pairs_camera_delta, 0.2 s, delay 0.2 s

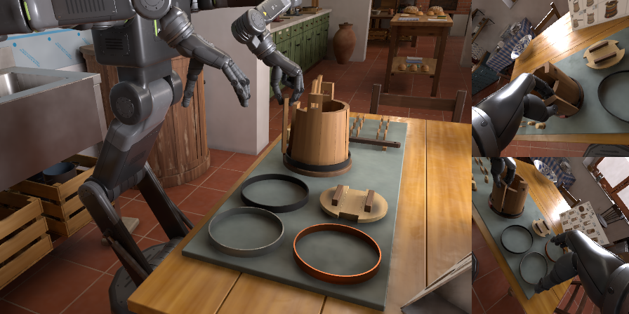R -44 -116 800, 2 91 41, 100 -6 8, 96, tips 15 -12 123, 21 106 124, 4 106 125, -13 107 122, -28 104 102. L 140 -158 1087, 2 91 41, -99 -3 11, 9, tips 15 -34 124, 23 -58 126, 6 -58 125, -10 -42 56, -22 -41 51. Base. Camera 1315, -2 -91 -41

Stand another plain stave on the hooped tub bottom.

R: position x=+0 y=+1 z=+2 rotation rx=-0.1 ry=-0.1 rz=+0.1 | L: position x=+5 y=+4 z=+4 rotation rx=-0.2 ry=+0.2 rz=+0.0 grip=-9 thumb thumb_x=+1 thumb_y=-13 thumb_z=-4 index index_x=-1 index_y=+7 index_z=-3 middle middle_x=+0 middle_y=+7 middle_z=-3 ring ring_x=+0 ring_y=+0 ring_z=+0 little little_x=+0 little_y=+0 little_z=-1 | base forward=+0 left=+0 turn_left=+0.0
